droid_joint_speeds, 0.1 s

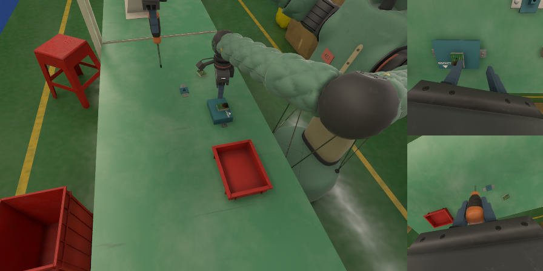R joints 118 36 -97 88 -69 100 -116, 816 -172 349, 1 -1 -100, -21 -98 1, 29. L joints 113 19 -108 115 105 -72 73, 601 -98 84, 0 0 -100, -31 -95 0, 54. Torso joints 452. Camera 918 559 718, -22 -57 -79, -94 33 2

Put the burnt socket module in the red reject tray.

[0.00, 0.00, 0.00, 0.00, 0.00, 0.00, 0.00, 1.00, 0.03, 0.23, -0.09, 0.16, -0.06, 0.04, 0.49, 0.51, 0.000]
